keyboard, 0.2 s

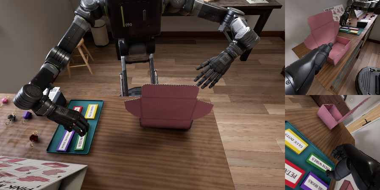R -303 595 357, 4 99 -17, 100 -3 1, 49, tips 15 15 124, 21 79 125, 4 79 126, -13 79 122, -27 82 110. L 269 515 598, -39 88 25, 60 4 80, 30, tips 56 -104 75, 27 -143 97, 5 -153 102, -17 -145 97, -40 -123 85. Base. Camera 1454, -3 74 67, 100 4 0

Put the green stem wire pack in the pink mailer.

R> a1 f1 s1 L> x1
